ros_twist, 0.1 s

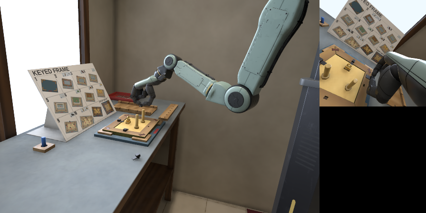R 579 270 82, 7 5 -100, 75 66 8, 2, tips 23 39 128, 25 68 131, 8 54 76, -14 51 67. Base. Camera -340 678 374, 84 -47 -28, -47 -88 7

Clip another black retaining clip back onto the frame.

twist: {linear: {x: 0.035, y: -0.031, z: -0.170}, angular: {x: 0.07, y: 0.05, z: 0.06}}
gripper: {position: 0.000}
thumb: {thumb_x: 0.000, thumb_y: 0.000, thumb_z: 0.000}
index: {index_x: 0.000, index_y: 0.000, index_z: 0.000}
middle: {middle_x: 0.000, middle_y: 0.000, middle_z: 0.000}
ring: {ring_x: 0.000, ring_y: 0.000, ring_z: 0.000}
cmd_vel: {linear: {x: 0.000, y: 0.000}, angular: {z: 0.00}}
